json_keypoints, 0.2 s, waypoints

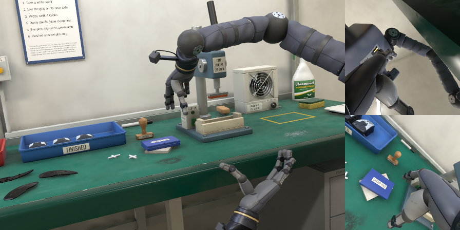R 621 -89 881, 0 -2 -100, 73 -68 2, 96, tips 15 -13 123, 24 106 124, 7 106 125, -10 40 66, -21 39 59. L 362 62 795, 24 -25 94, 73 68 0, 96, tips 16 36 106, 21 -130 107, 4 -131 108, -13 -130 105, -30 -123 86. Camera 174 891 1076, 42 -89 -20, -91 -41 -9
{"right": {"points": [620.8, -85.7, 1000.7, 578.6, -49.0, 879.7, 663.3, -128.2, 881.7], "thumb": [15.1, -12.5, 122.5], "index": [24.1, 105.8, 124.0], "middle": [6.5, 106.0, 125.0], "ring": [-9.5, 39.7, 65.7], "little": [-21.4, 38.9, 59.2]}, "left": {"points": [334.0, 91.0, 682.0, 404.6, 101.2, 794.6, 320.0, 21.8, 795.0], "thumb": [15.5, 36.4, 106.2], "index": [21.1, -129.9, 107.1], "middle": [3.6, -130.6, 107.7], "ring": [-12.8, -130.4, 104.7], "little": [-29.9, -122.9, 86.0]}}

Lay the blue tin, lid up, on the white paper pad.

{"done": true}
